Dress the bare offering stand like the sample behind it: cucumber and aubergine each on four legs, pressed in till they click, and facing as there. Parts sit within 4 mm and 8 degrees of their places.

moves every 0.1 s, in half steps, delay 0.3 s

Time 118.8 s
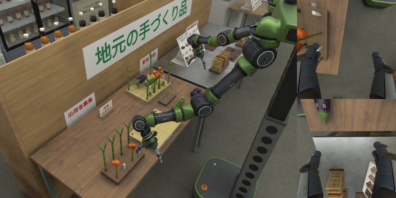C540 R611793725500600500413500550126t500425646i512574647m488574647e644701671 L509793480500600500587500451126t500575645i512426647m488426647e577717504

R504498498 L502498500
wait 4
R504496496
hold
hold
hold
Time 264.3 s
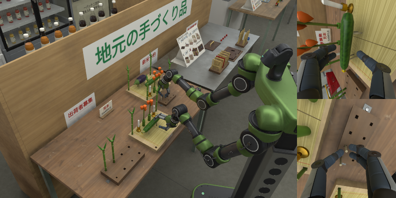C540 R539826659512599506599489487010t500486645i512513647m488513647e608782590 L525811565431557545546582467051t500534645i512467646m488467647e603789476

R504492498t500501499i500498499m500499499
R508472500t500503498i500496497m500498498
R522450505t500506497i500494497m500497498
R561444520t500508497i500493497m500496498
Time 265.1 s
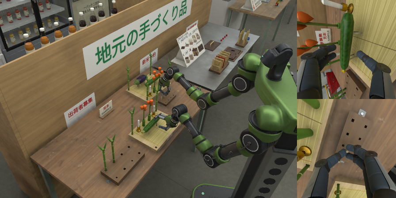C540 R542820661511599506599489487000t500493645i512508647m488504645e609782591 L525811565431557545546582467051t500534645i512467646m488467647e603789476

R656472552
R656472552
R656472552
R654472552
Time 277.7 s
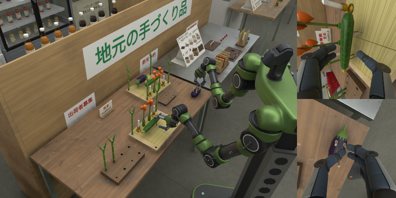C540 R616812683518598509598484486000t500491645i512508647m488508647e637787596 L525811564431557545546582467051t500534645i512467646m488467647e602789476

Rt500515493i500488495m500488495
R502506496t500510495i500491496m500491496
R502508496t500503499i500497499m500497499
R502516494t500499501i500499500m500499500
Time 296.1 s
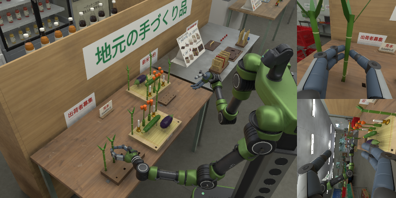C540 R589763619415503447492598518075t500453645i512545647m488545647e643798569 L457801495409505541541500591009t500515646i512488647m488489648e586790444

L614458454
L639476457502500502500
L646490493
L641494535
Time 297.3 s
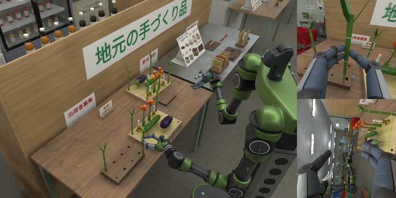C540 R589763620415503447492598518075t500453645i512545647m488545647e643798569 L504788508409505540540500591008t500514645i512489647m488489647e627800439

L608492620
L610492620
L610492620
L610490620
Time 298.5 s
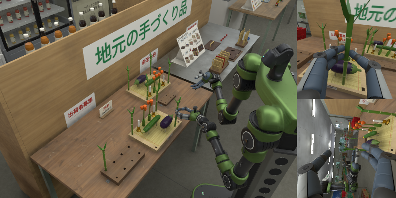C540 R589763620415503447492598518075t500453645i512545647m488545647e643798569 L559785570409505540540500592008t500514645i512489647m488489647e625800450

L475508531
L480504511
hold
hold
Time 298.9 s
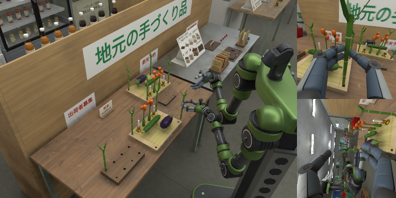C540 R589763620415503447492598517075t500453645i512545647m488545647e643798569 L568785587408505540540500592008t500514645i512489647m488489647e624797464

hold
hold
L504522496498496500500
L506542496498490498500
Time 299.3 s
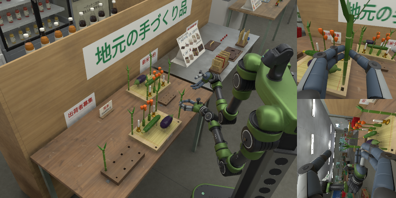C540 R589763619415503447492598518075t500453645i512545647m488545647e643798568 L565786589409505540540500592008t500514645i512489647m488489647e624796466

L506550496
L504542498
L502536496500498500500
L502534498
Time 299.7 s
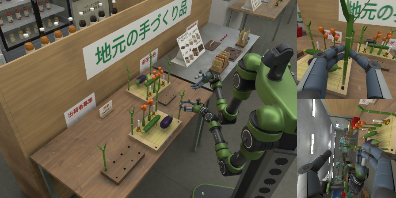C540 R589763620415503447492598518075t500453645i512545647m488545647e643798568 L565789589408506539539500592008t500514645i512489647m488489647e624796466

L502536498
L502536498
L502528498
hold
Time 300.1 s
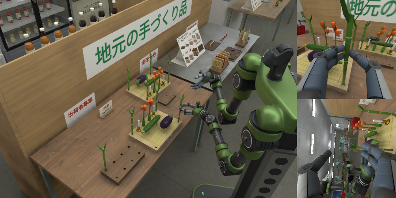C540 R589763620415503447492598518075t500453645i512545647m488545647e643798568 L566796589407506536536500593008t500514645i512489647m488489647e624796466

hold
hold
hold
Lt500497499i500502499m500503499
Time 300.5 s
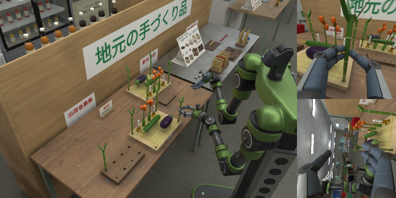C540 R589763620415503447492598518075t500453645i512545647m488545647e643798568 L566801589407506536536501593008t500514645i512489647m488489647e624796466

L500502498t500499500i500501500m500501500
Lt500502500i500499500m500498500
Lt500503500i500497500m500497500
Lt500504500i500496500m500496500
L506498496t500506500i500493500m500492500
L528498487t500504500i500494500
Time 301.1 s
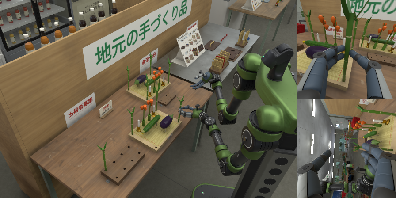C540 R589763620415503447492598518075t500453645i512545647m488545647e643798568 L566802589407506536536500593011t500516645i512487647m488487647e624796467

L549498472500498502500
L538502441492494506500t500501500
L507504410484488511500m500500499
L460508387475482515500
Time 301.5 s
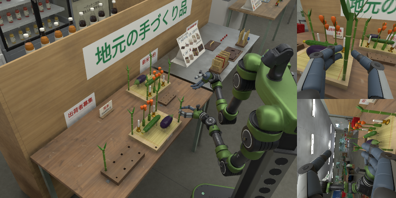C540 R589763620415503447492598518075t500453645i512545647m488545647e643798568 L568802588407506536536500593022t500520645i512481647m488481647e624796466

L424506379471478515500
L401504375466478513500
L393502376466480509500
L392500378466482505500
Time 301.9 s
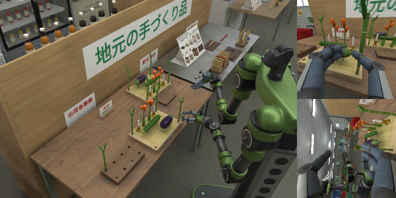C540 R589763619415503447492598518075t500453645i512545647m488545647e643798568 L567803573404504529529512595024t500521645i512480647m488480646e626799456

L390496382466482503500
L384494386468486497500
L378494392472490493500
L370496401480496487500
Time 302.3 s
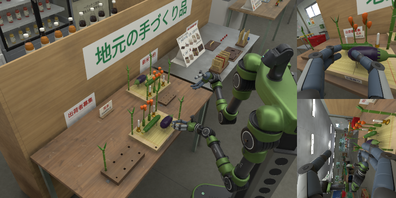C540 R589763620415503447492598518075t500453645i512545647m488545647e643798569 L549803553402503518518531593024t500521645i512480647m488480646e626800445

L365498411485500485500
L359498419493504482500
L355500425499510480500
L353500427507514482500
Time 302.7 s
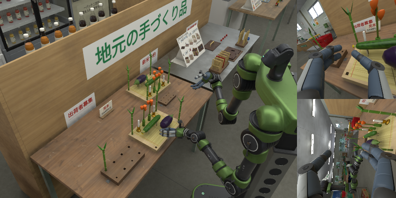C540 R589763620415503447492598518075t500453645i512545647m488545647e643798569 L528803535401510512515545588024t500521645i512480647m488480646e627800441

L353500427515516483500
L355500423522518487500
L361500415526518489500
L368498403530518493500
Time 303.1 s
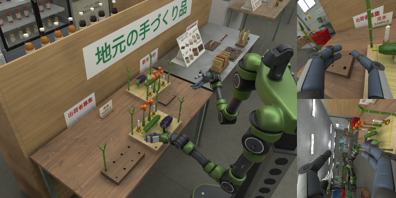C540 R589763620415503447492598518075t500453645i512545647m488545647e643798569 L503804523404521517525543587024t500521645i512480647m488480646e621800445

L378494390534516497500
L389490376536514501500
L401488367538510505500
L417486361538506509500
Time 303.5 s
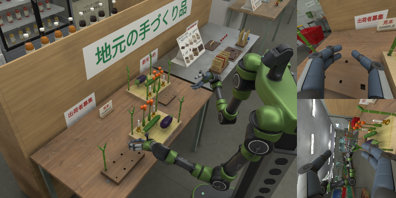C540 R589763620415503447492598518075t500453645i512545647m488545647e643798569 L476804507408523532537526589024t500521645i512480647m488480646e603797447

L429486364538502511500
L434488394530500509500
L434490434522498507500
L431494480
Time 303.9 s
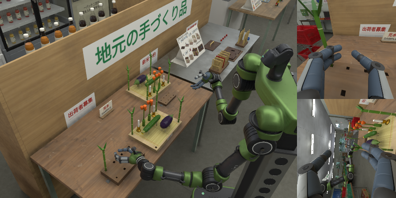C540 R589763619415503447492598518075t500453645i512545647m488545647e643798569 L462803488409514540541510591024t500521645i512480647m488480646e593794443

L436496506
L457498516
L478498509500500500500
L496498502
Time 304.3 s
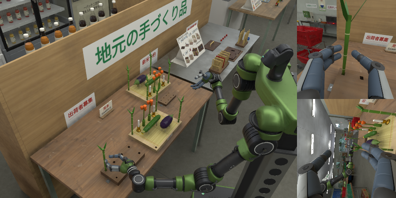C540 R589763619415503447492598518075t500453645i512545647m488545647e643798569 L450801477409505541541500591024t500521645i512480647m488480646e581788439

hold
hold
hold
Lt500495500i500505500m500504500
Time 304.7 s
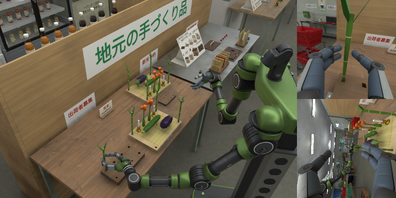C540 R589763619415503447492598518075t500453645i512545647m488545647e643798569 L446801479409505541541500591024t500521645i512480647m488480646e575784439

hold
L502496498t500495500i500505500m500504500
Lt500495500i500505500m500504500
Lt500495500i500505500m500504500
Lt500495500i500505500m500504500
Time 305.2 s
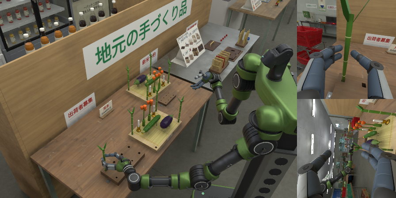C540 R589763619415503447492598518075t500453645i512545647m488545647e643798569 L446801479409505541541500591018t500518645i512483647m488483646e575784439

Lt500499500i500501500m500504500
L502494500t500499499i500502499m500499500
L502474500t500495498i500505498m500502499
L506450502t500492497i500507497m500504498
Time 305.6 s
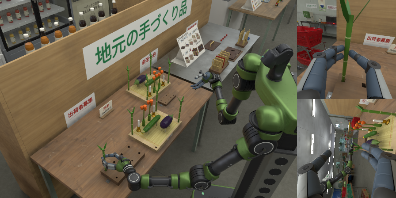C540 R589763619415503447492598518075t500453645i512545647m488545647e643798569 L446801479409505541541500591009t500513646i512487647m488487646e575784439

L529432515
L559432534
L592450557
L615468570
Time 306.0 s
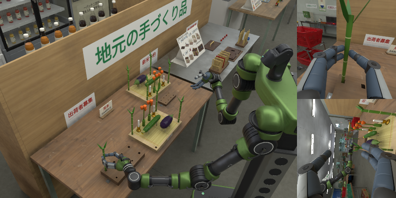C540 R589763619415503447492598518075t500453645i512545647m488545647e643798569 L446798479409505541541500591008t500512645i512488647m488487646e576785439

L627484577
L631490579
L631492581
L631492581
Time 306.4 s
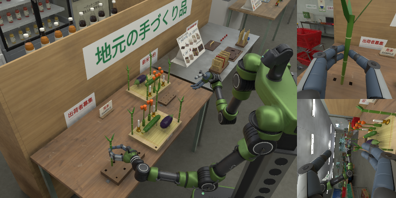C540 R589763619415503447492598518075t500453645i512545647m488545647e643798569 L461788488409506540540500591008t500512645i512488647m488487646e593794443

L631492579
L631490579
L629490579
L629490579
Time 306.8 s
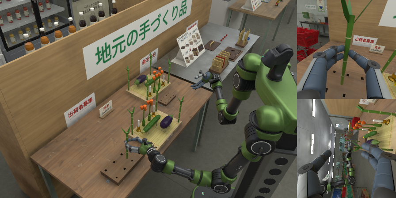C540 R589763619415503447492598518075t500453645i512545647m488545647e643798569 L480787501409506540540500592008t500512645i512488647m488487646e608798444

L627492577
L623494574
L602498562
L580504547500502500500
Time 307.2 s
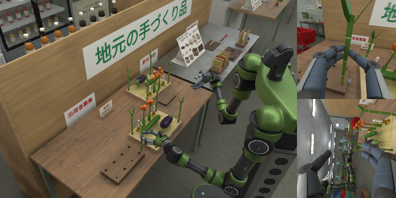C540 R589763620415503447492598518075t500453645i512545647m488545647e643798569 L502786514409505540540500592008t500512645i512488647m488487646e623800441

L547506526
hold
hold
hold
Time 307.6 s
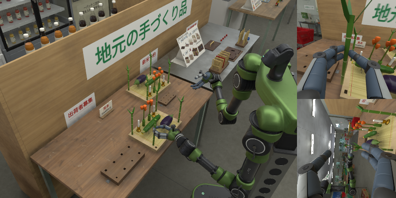C540 R589763620415503447492598518075t500453645i512545647m488545647e643798569 L520786526409505540540500592007t500512645i512488647m488487646e632800436

L502520500502490498500
L504538502504482496500
L506546502504482496500
L504538498
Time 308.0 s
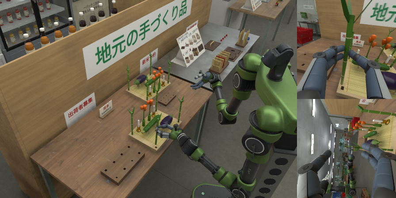C540 R589763620415503447492598518075t500453645i512545647m488545647e643798569 L523787527409506541541500591007t500512645i512488647m488487646e633800435

L502534496
L502532498
L502538498
L502538498
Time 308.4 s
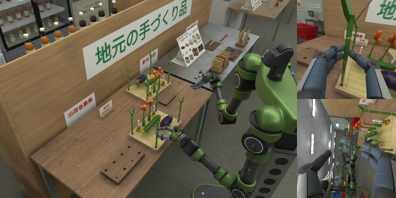C540 R589763620415503447492598518075t500453645i512545647m488545647e643798569 L523794527406507533532498595007t500512645i512488647m488487646e633800434

L502528496i500506498m500505498
L502514496
hold
hold
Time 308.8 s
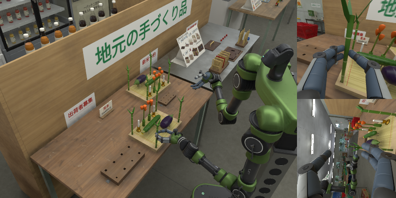C540 R589763620415503447492598518075t500453645i512545647m488545647e643798569 L523800527406507533532497595007t500512645i512488647m488487646e634800434

hold
Lt500497499i500503499m500503499
L502502498t500499500i500501500m500501500
Lt500502500i500498500m500498500
Lt500503500i500497500m500497500
Lt500504500i500496500m500496500
L506498498t500507500i500493500m500494500
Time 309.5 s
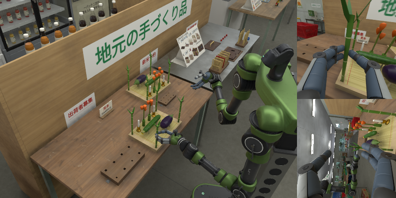C540 R589763620415503447492598518075t500453645i512545647m488545647e643798569 L523801527406507532532497595008t500513646i512488647m488487646e634800434

L530496489m500496500
L559494480i500496500
L597486466m500499500
L619474458
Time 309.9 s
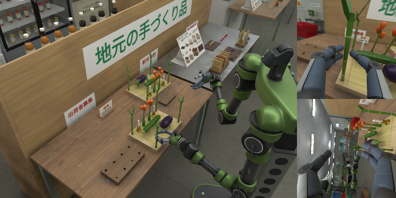C540 R589763620415503447492598518075t500453645i512545647m488545647e643798569 L523801527406507532532497595017t500517646i512483647m488483646e634800434

L619470458
L599472464
L561482478
L530490489502500502500
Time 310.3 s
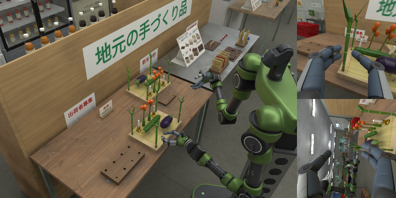C540 R589763620415503447492598518075t500453645i512545647m488545647e643798569 L536800523406507532532498595024t500521646i512480647m488480646e642798424

hold
hold
hold
hold
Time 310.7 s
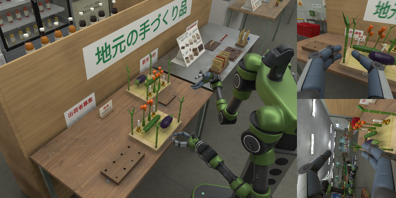C540 R589763619415503447492598518075t500453645i512545647m488545647e643798569 L549796518406507533532497595024t500521646i512480647m488480646e647795414

hold
hold
L500500498
hold
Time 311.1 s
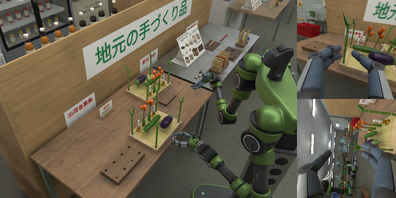C540 R589763620415503447492598518075t500453645i512545647m488545647e643798569 L549796518406506533532497595024t500521646i512480647m488480646e647795413

hold
L502500498
hold
hold
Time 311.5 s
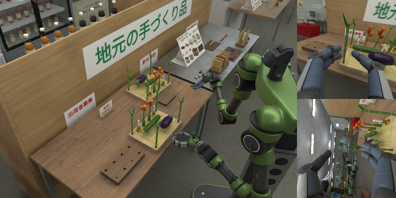C540 R589763619415503447492598518075t500453645i512545647m488545647e643798569 L549796518406506533532497595024t500521646i512480647m488480646e647795413

hold
hold
hold
hold
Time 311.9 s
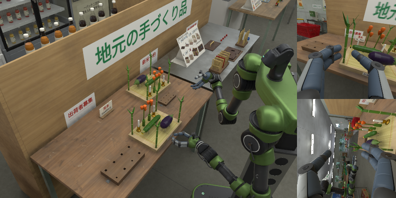C540 R589763619415503447492598518075t500453645i512545647m488545647e643798569 L549796518406506533532497595024t500521646i512480647m488480646e647795413

hold
hold
hold
hold
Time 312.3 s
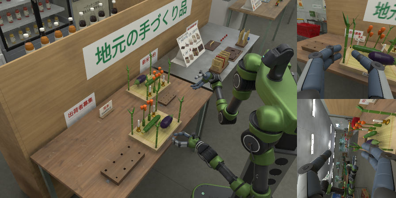C540 R589763619415503447492598518075t500453645i512545647m488545647e643798569 L549796518406506533532497595024t500521646i512480647m488480646e647795413

done
